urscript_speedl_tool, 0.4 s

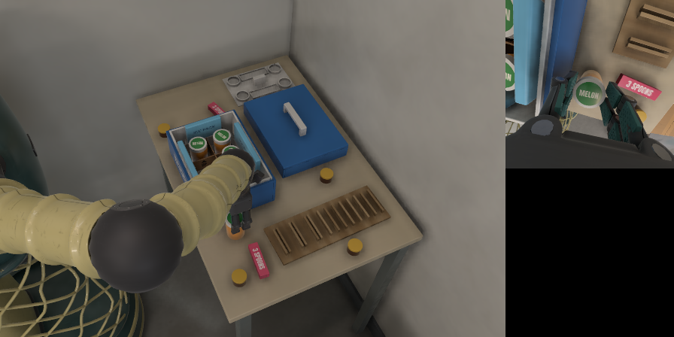R -41 1078 664, -2 100 7, 41 7 -91, 51. Base. Camera 1161, 0 79 61, 100 0 0

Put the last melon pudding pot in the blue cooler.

speedl(in_tool([0.001, -0.008, -0.119, 0.00, 0.00, 0.00]), a=5)
rq_move(161)
set_base([0.000, 0.000, 0.000])
